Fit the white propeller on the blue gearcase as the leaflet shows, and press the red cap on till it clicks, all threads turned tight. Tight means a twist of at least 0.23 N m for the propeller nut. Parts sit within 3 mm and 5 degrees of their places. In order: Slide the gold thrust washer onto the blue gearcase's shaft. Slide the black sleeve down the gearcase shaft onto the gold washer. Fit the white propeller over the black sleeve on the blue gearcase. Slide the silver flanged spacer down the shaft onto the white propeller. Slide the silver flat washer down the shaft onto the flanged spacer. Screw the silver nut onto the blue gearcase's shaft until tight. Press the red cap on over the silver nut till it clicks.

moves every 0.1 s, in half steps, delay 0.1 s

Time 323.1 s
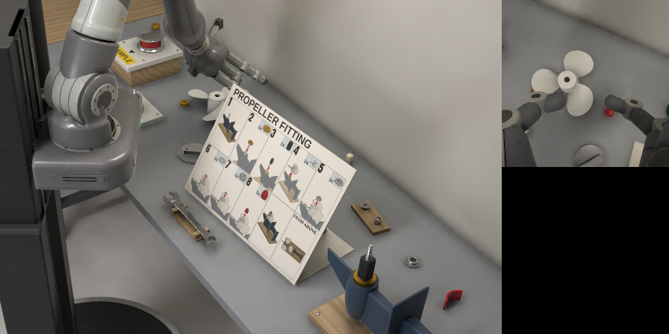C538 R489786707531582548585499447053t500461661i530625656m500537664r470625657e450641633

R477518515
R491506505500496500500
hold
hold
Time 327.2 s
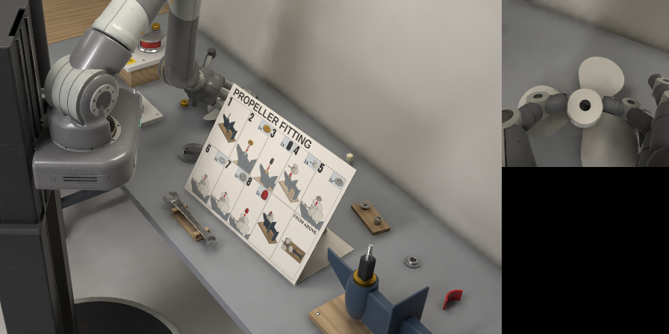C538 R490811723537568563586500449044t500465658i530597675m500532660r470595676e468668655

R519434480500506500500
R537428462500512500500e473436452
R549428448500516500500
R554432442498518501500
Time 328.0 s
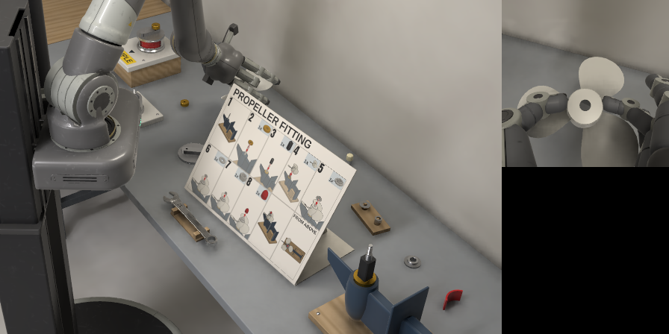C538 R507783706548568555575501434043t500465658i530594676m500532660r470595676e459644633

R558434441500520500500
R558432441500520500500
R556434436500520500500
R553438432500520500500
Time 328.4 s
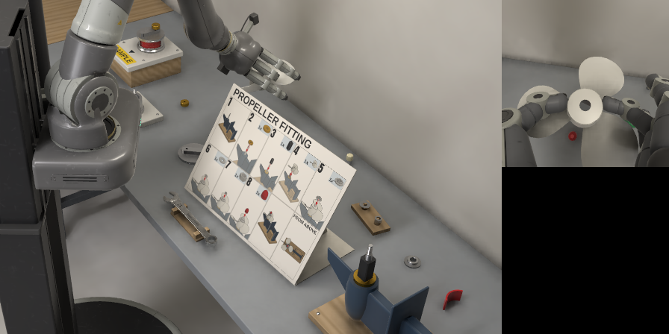C538 R520768692556568548565500424043t500465658i530594676m500532660r470595676e451636620

R554442428498522501500
R551446425498522501500
R546448422499524498500
R544454416499526498500
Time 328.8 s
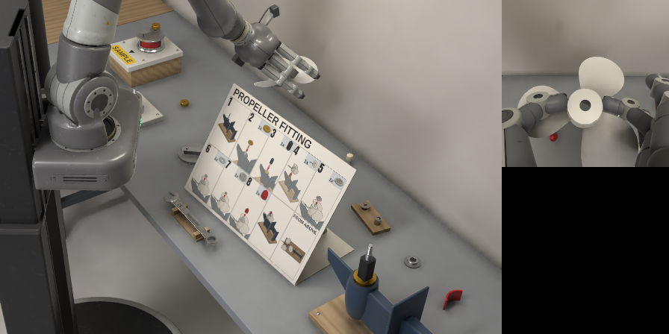C538 R532755676562568538552501414043t500465658i530594676m500532660r470595676e443630609

R541458413500526500500
R538464410498526501500
R534468404498528499500
R532474403499528498500
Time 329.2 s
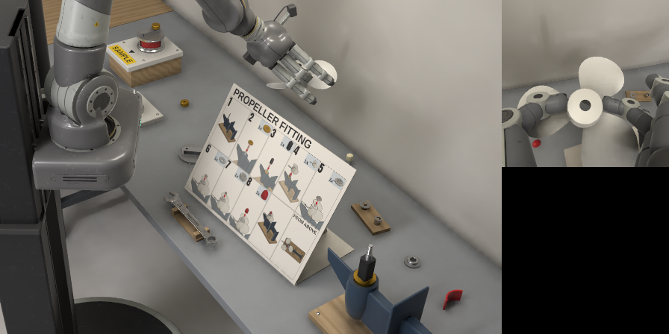C538 R541746656569568525534501406043t500465658i530594676m500532660r470595676e436628602

R529478400500528500500
R526482396498528501500
R523488400498528501500
R521490400498528501500
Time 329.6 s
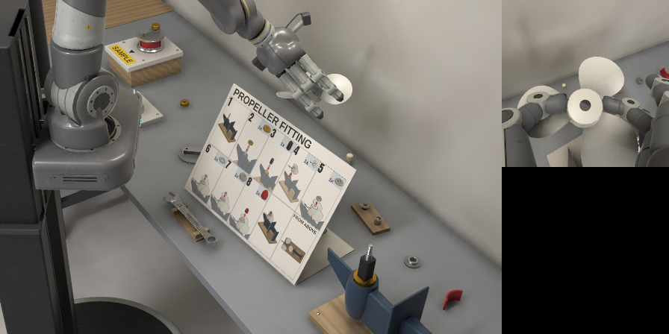C538 R548741634573568510514501401043t500465658i530594676m500532660r470595676e432626596

R520492398498528501500
R521494396499526498500
R521496396499524498500
R522498398498524501500
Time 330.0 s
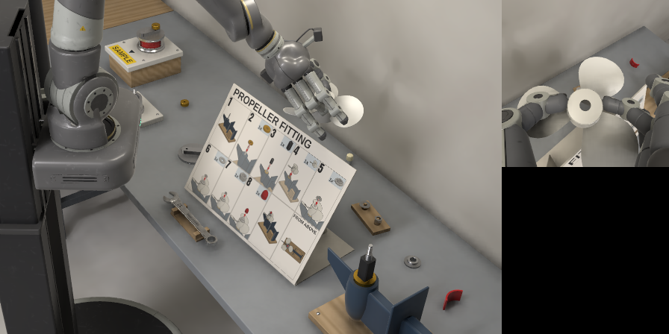C538 R553739611573568495493500400043t500465658i530594676m500532660r470595676e431626593

R522502398498522501500
R522504398500520500500
R522506398500520500500
R520508396498520501500
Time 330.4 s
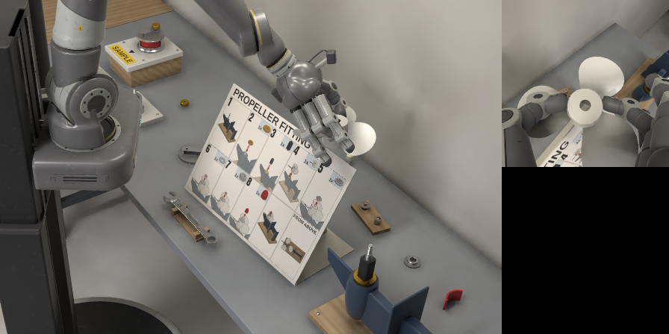C538 R558740588571568483477500403043t500465658i530594676m500532660r470595676e435627593

R521510400500518500500e539508518
R523514400500516500500
R523516400498516499500
R519518394498516499500e555516494
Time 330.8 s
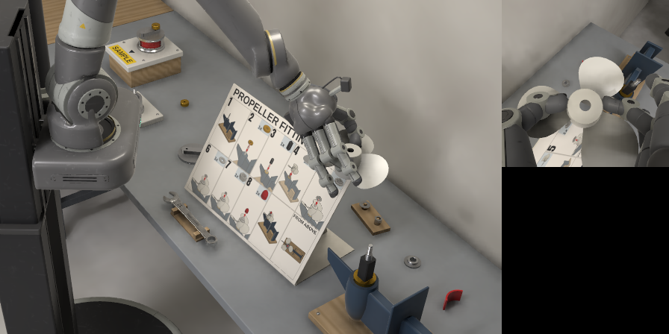C538 R563742565568568474464500407043t500465658i530594676m500532660r470595676e443628596

R520518396500514500500e555518488
R521518400500514500500e555518480
R520516405500514500500e550518471
R517514416500512500500e543518469
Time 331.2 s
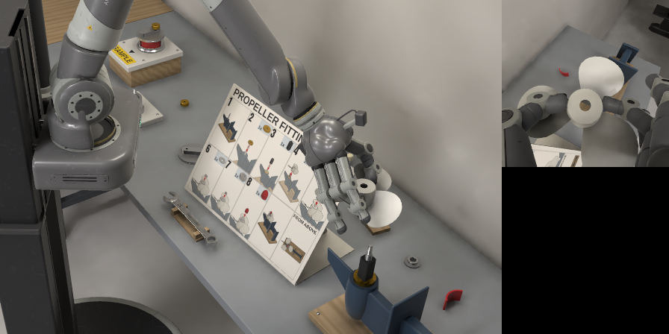C538 R567747541565568466453500412043t500465658i530594676m500532660r470595676e456632593

R512510434500508500500e532514474
R508506456499506498500t500509497m500485493e522510481
R504500478e510506491
R501498496e502502499
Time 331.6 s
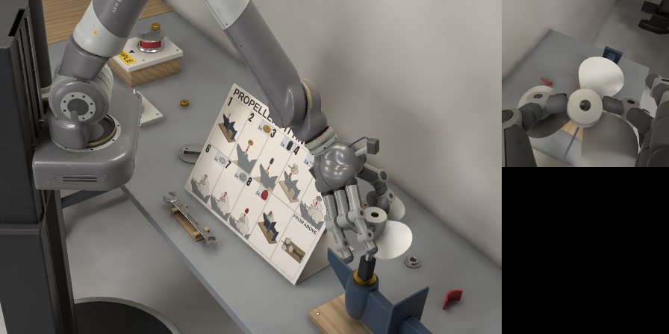C538 R570750526562568461447500415043t500465658i530594676m500532660r470595676e463635587

Re501500502
hold
hold
hold
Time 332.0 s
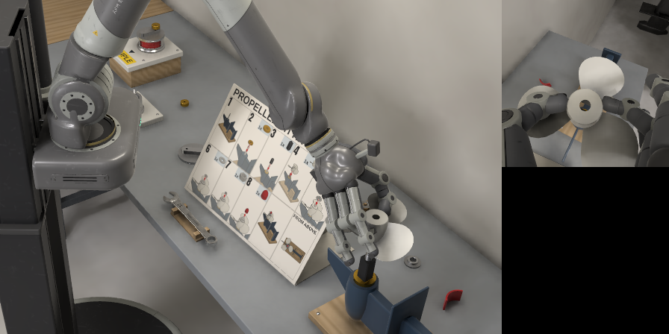C538 R571750525562568461447500415043t500465658i530594676m500532660r470595676e464635586

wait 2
R498500501
hold
R498498501
hold
R499504502501500502500
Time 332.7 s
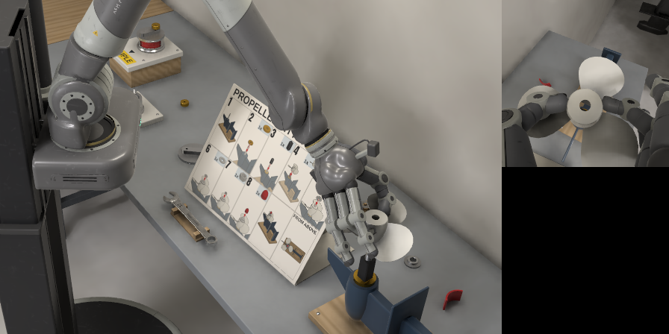C538 R571750525562568461447500415043t500465658i530594676m500532660r470595676e464635586

R501518502
R502526501499502502500
R500526500
R499524504
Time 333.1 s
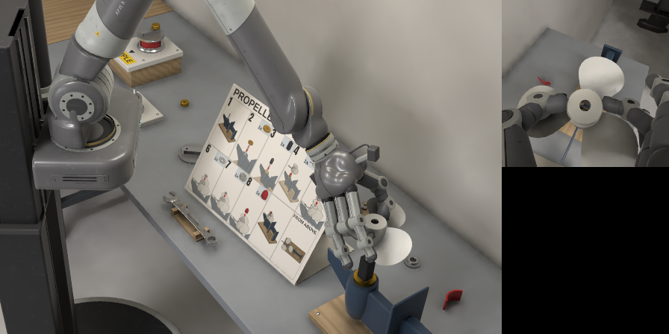C538 R571753525561569460446499416043t500465658i530594676m500532660r470595676e466637587

R498526501
R500526500
R498526501
R498524501
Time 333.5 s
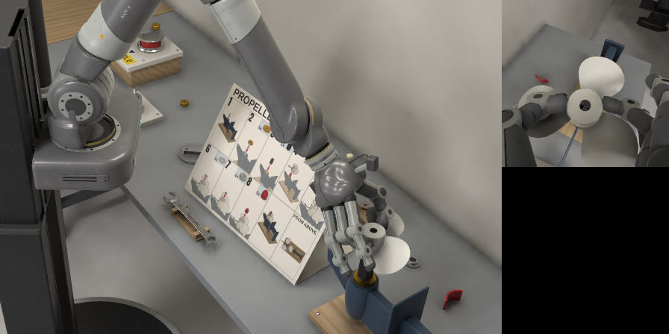C538 R571760526561568460446499416043t500465658i530594676m500532660r470595676e470639585

R498524501e510508476
R498518501e506506477
Re502504491
R499498502502498499500
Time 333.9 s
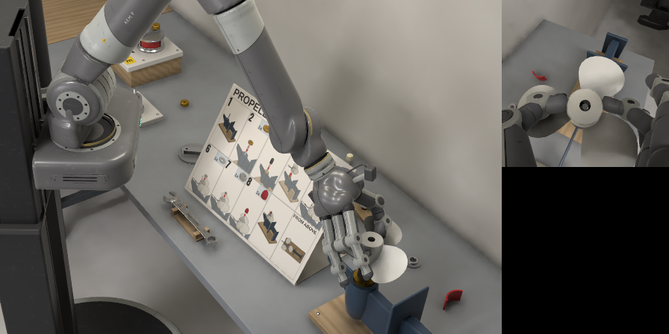C538 R571765526561568460446499416043t500465658i530594676m500532660r470595676e473641581

hold
R500498500
R500498500
R500508500
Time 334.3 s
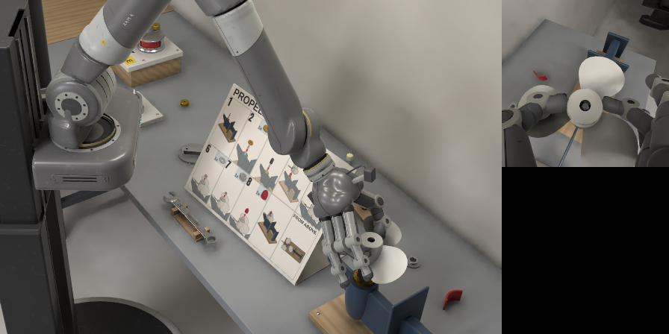C538 R571765526562569461447500415043t500465658i530594676m500532660r470595676e472641579

R498524501500502500500
R498538501
R500544500500502500500
R500538500e529522500
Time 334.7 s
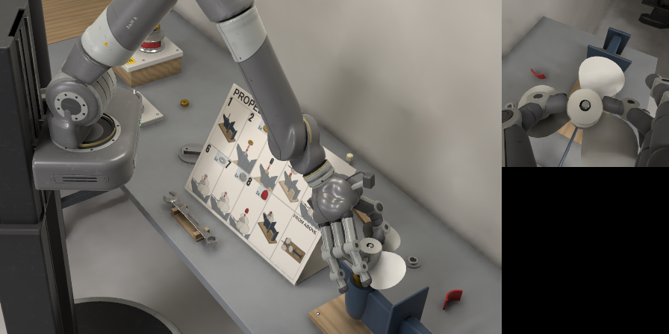C538 R571770526561569460446499416043t500465658i530594676m500532660r470595676e475643578

R498526501e521516502
R499514502e510508499
Re504502499
R497502503501500502500
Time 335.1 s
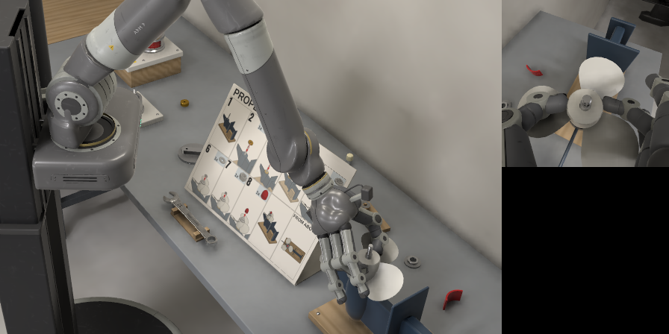C538 R571777525561568460445500416043t500465658i530594676m500532660r470595676e480647577

R499502502
hold
Rt500504499m500492497
Rt500500501m500499500
Rt500498500m500501500
Rt500497500m500502501
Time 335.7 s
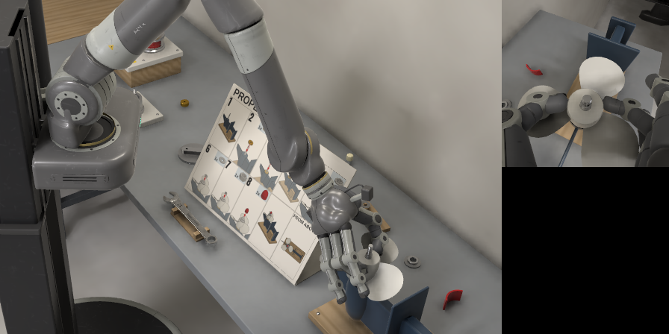C538 R571777526561569460445499416046t500464659i530594676m500533660r470595676e480646577

Rt500496501m500503502
Rt500496504i500509496m500504505r500509496
R500500500t500498503i500516491r500517491
Ri500517491m500501502r500517490
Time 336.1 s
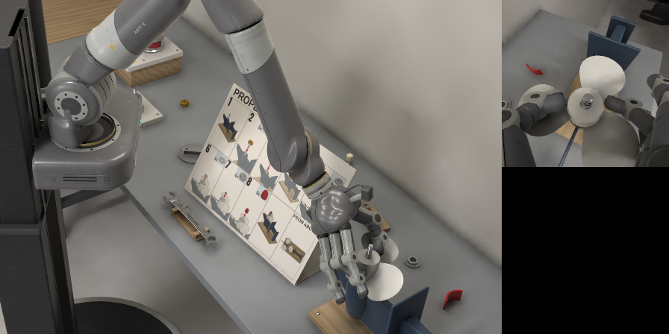C538 R571777526560569460445499416054t500460661i530599674m500537664r470599674e480646578

Ri500516490r500516489
Ri500513491r500514489
Rt500501500i500511491r500511492
Ri500508494r500507495
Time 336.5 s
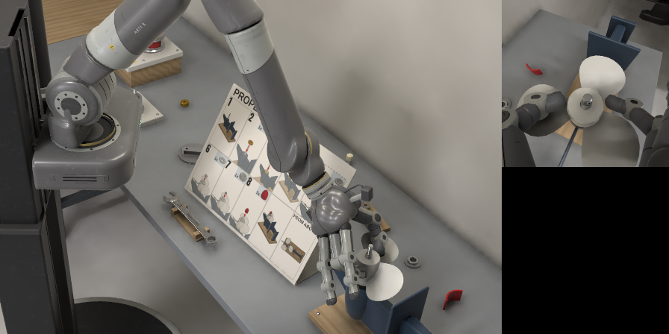C538 R571777526560569460445499416054t500460662i530618662m500538665r470619661e480647578

Ri500505496
R500492500
R500480500r500500499
R500462500
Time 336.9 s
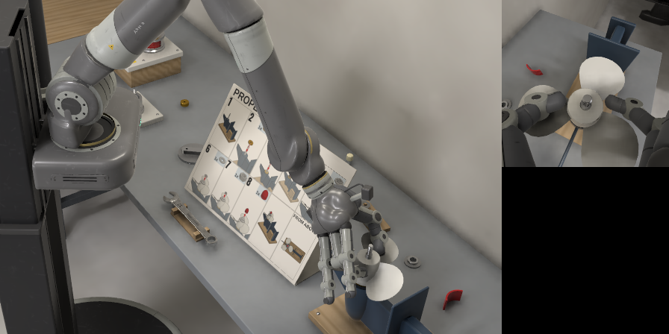C538 R571776526560569460445499416054t500461662i530625657m500538665r470623658e480646578

R500446500r500503497
R501430502t500504495m500495495r500504496
R507416508
R518426518501500504500t500504497m500495497
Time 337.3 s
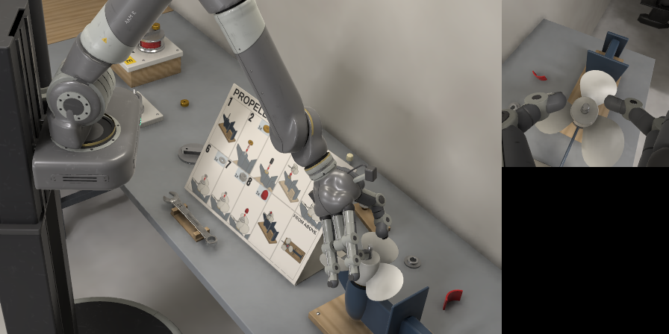C538 R571762526561569460445499416049t500463660i530625657m500535662r470621660e473641582

R532456530502498506500t500502499m500498499r500504496
R542476538504498505500
R546482543504498507500t500497503m500498499
R554482555505496509500t500501502i500498502m500493498r500503497
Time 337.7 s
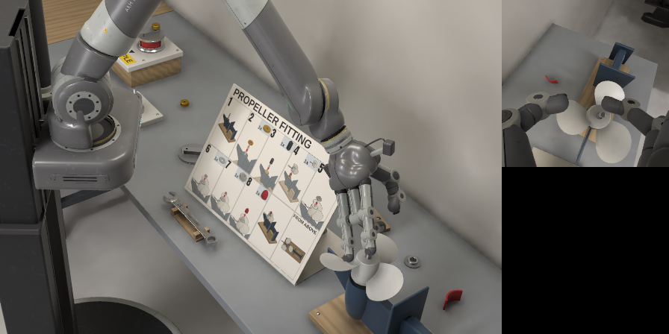C538 R578753533558572463447500416043t500465657i530625657m500532660r470620661e471640595

R562486569505494511500t500501500i500500499m500499500r500505496
R562500578506494515500t500503498i500499501m500495499r500504497
R555512580506496515500t500501499i500501499m500503501
R545524581508494514500i500504497m500503501r500503497
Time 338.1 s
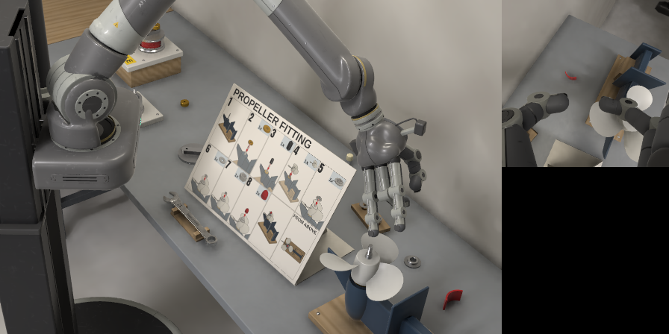C538 R591752549552579469450499413038t500466658i530622660m500528659r470622659e479648612

R539534582509494516500i500503497
R536538581509494516500i500501499r500502498
R536542581509492516500
R533548578509492516500
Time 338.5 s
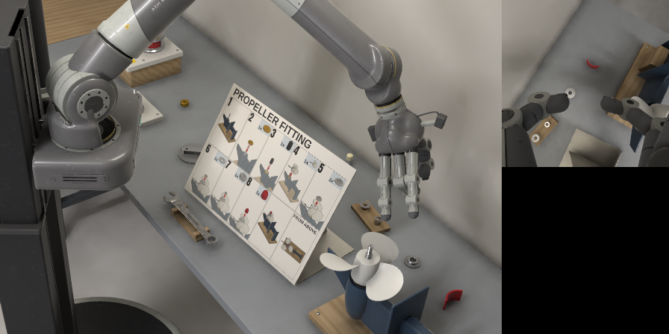C538 R600759568543587476454499411042t500466658i530625657m500531660r470624657e486658621

R527558571509494516500
R521570556508494514500
R512582540508494512500
R500590515507494508500
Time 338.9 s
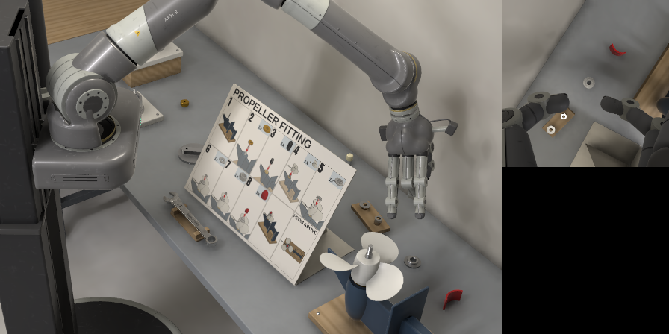C538 R605774582533593483459498409042t500466658i530625657m500531660r470625657e495670624

R488592493506496505500
R481582478
R479568473502500501500
R484548475
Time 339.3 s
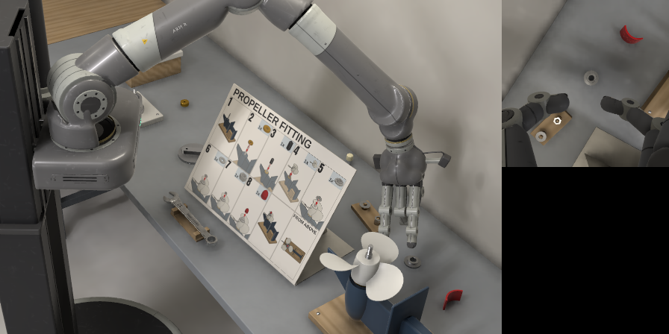C538 R602793581530595487461500408042t500466658i530625657m500531660r470625657e501678621

R489532483
R493514492
hold
hold
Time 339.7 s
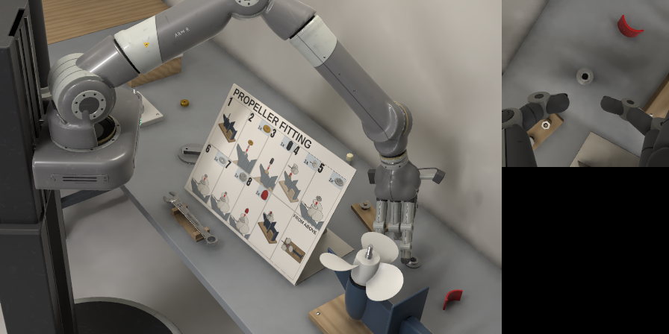C538 R600799578530595487461500408042t500466658i530625657m500531660r470625657e503679618

hold
R504512499502500506500
R511528495504500513500
R522546489508500521500
R525556486511500524500
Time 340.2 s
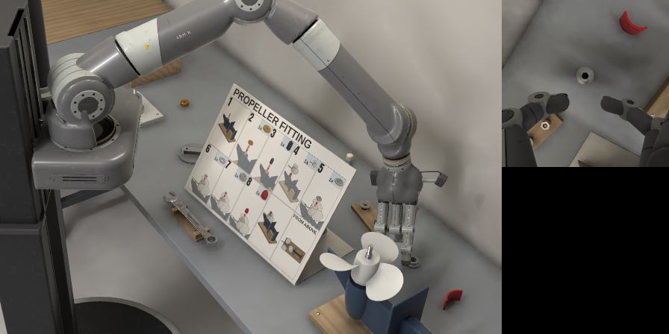C538 R601802577525596489461499408042t500466658i530625657m500531660r470625657e506684616

R523556487511500524500
R522550489511498522500
R517546493509498518500
R511542495508500512500
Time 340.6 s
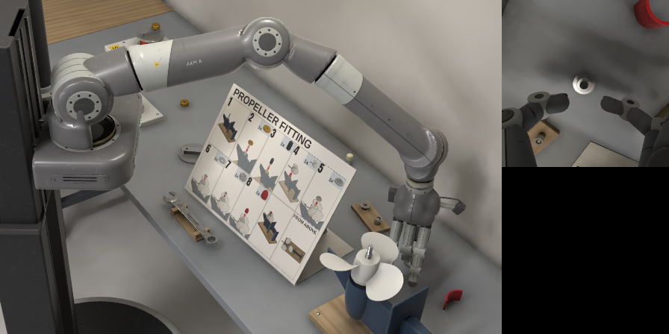C538 R606814575507600496461499408042t500466658i530625657m500531660r470625657e515704604

R507536496504500505500
R504532499
R501524502
hold
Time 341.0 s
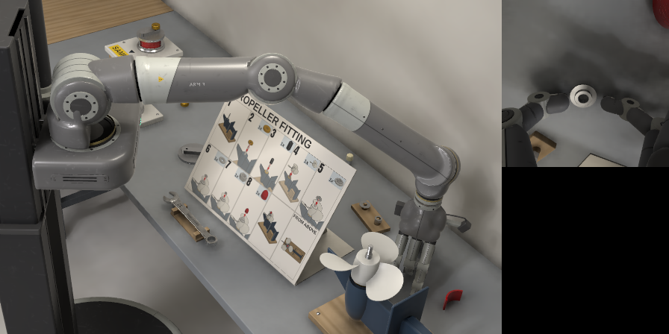C538 R608822574500600499461499408042t500466658i530625657m500531660r470625657e518718597

hold
hold
Rt500502500m500499500
Rt500506500m500495500
hold
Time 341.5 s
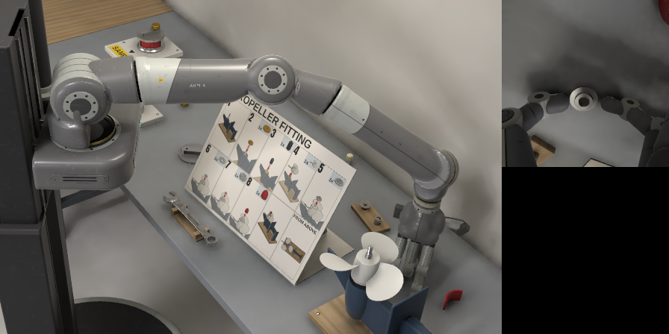C538 R608824574501600499461500408041t500466658i530625657m500531660r470625657e518718597

Rt500505500m500495500
Rt500503500m500495500
Rt500498500m500499500
Rt500500498i500498502m500496498r500497503
Rt500501498i500493506m500495497r500493506
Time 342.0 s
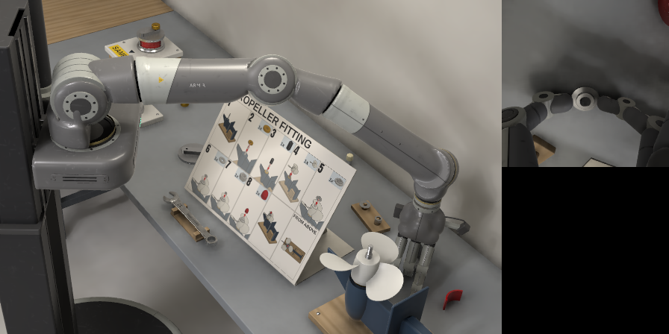C538 R608824574501600499461500408032t500471659i530625657m500526661r470625657e518718597

Rt500503499i500493506m500494498
Ri500492506m500495499r500492506
Ri500492506r500492506
Ri500492506m500495498r500492506
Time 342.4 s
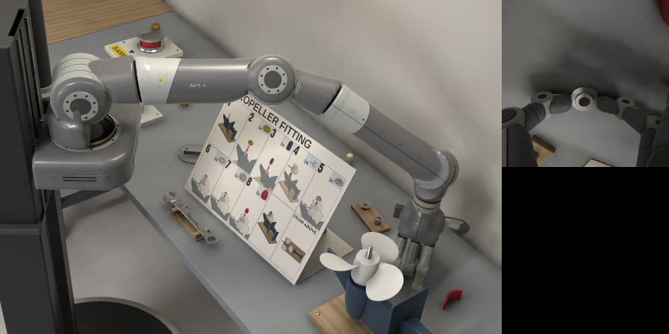C538 R608824574501600499461500408032t500470658i530618663m500525660r470618663e518718597

Ri500492505r500492505
Ri500493505r500492505
R500498500t500505498i500493504m500492497r500492505
R501492502t500507497i500492505m500490496r500492505
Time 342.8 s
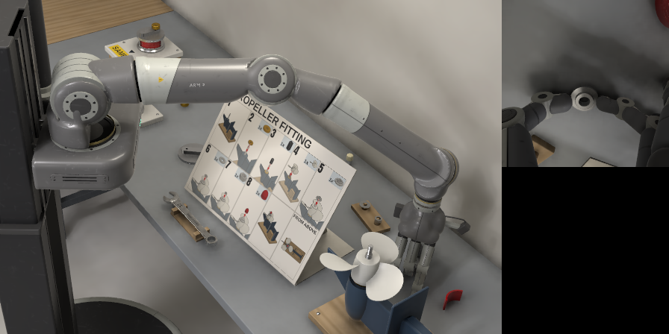C538 R607823574500600498461499408031t500470658i530612667m500525660r470612667e518718597

R501484502i500492505r500492505
R500478500i500492505m500489495r500492505
R500464500i500494503r500492505
R498448501r500493503
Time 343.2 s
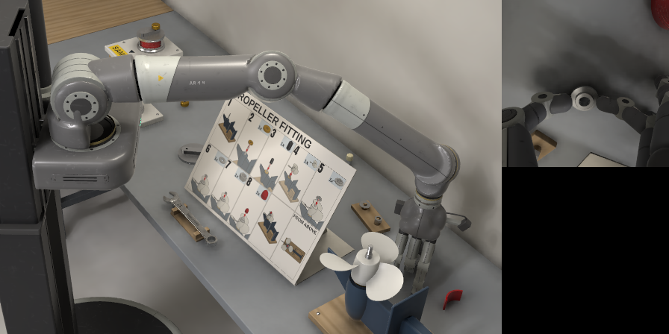C538 R608820574501600499461499408031t500470658i530603673m500525660r470604672e518715598

R490430507i500497501r500496502
R478416519501500502500i500496502r500498501
R470408526i500496502r500498501
R466406527
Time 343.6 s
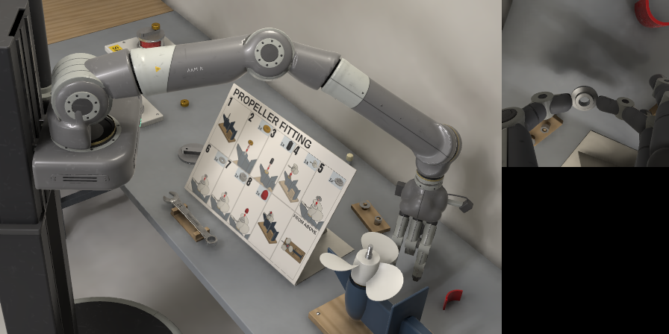C538 R605806576501600500461500408031t500470658i530598675m500525660r470597675e515702602

R464408527
R465408529
R465406529e460434535
R464406527
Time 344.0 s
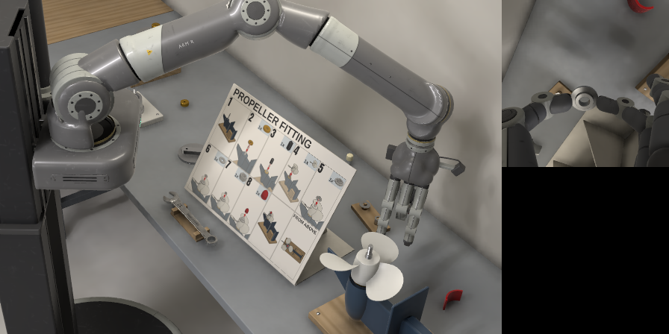C538 R598785582501600500461500408031t500470658i530595676m500525660r470595676e508683609

R464406525
R464406519
R462410499
R459418473
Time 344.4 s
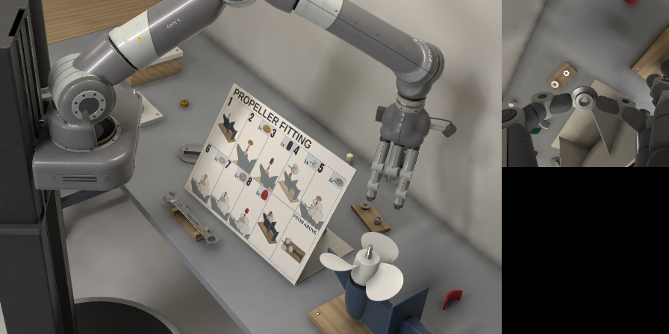C538 R590764588501600500461500408031t500470658i530595676m500525660r470595676e498669615

R462442440
R471472415
R481500401
R487516400498500501500
